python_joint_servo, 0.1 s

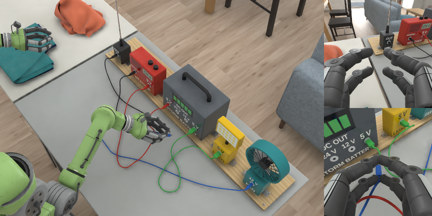R joints -15 -26 77 56 109 89 -57, 607 -232 117, 62 -54 -57, -68 -73 -6, 0, tips 18 -3 147, 18 6 147, -18 10 147, -18 -7 147. L joints 47 -9 88 18 101 -95 39, 597 411 194, 83 -48 -28, -50 -87 0, 15, tips 18 16 147, 18 -16 147, -18 -16 146, -18 16 147. Torso joints 606. Base. Camera 56 -708 1331, 43 38 -82, 66 -75 0
right.servo_j([-0.265, -0.451, 1.346, 0.980, 1.898, 1.547, -0.988])
right.gripper.move(0.000)
right.move_thumb(0.018, -0.003, 0.147)
right.move_index(0.018, 0.006, 0.147)
right.move_middle(-0.018, 0.010, 0.147)
right.move_ring(-0.018, -0.007, 0.147)
left.servo_j([0.827, -0.163, 1.530, 0.317, 1.763, -1.663, 0.678])
left.gripper.move(0.015)
left.move_thumb(0.018, 0.016, 0.147)
left.move_index(0.018, -0.016, 0.147)
left.move_middle(-0.018, -0.016, 0.146)
left.move_ring(-0.018, 0.016, 0.147)
torso.move(0.606)
base.move(0.000, 0.000, 0.000)

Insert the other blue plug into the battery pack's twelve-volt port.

right.servo_j([-0.233, -0.515, 1.307, 1.070, 2.001, 1.325, -0.976])
right.move_thumb(0.018, 0.019, 0.133)
right.move_index(0.018, -0.027, 0.126)
right.move_middle(-0.018, -0.024, 0.127)
right.move_ring(-0.018, 0.025, 0.127)
left.servo_j([0.827, -0.164, 1.530, 0.317, 1.761, -1.662, 0.678])
left.move_index(0.018, -0.016, 0.146)
